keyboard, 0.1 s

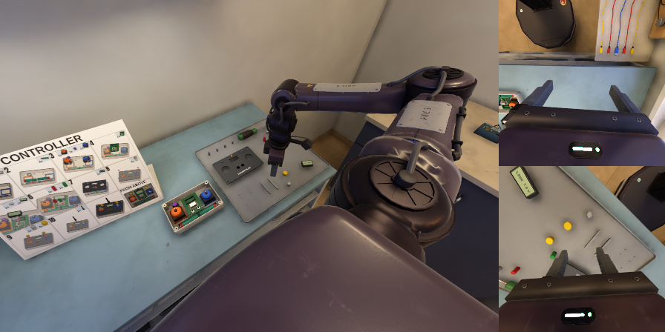R 94 572 448, -1 100 0, -21 0 -98, 55. L -398 417 -78, 0 100 0, -85 0 -53, 110. Base. Head -46 52. Camera 650, 0 78 62, 100 0 0

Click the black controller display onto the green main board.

R> d22 f1 w9 e10
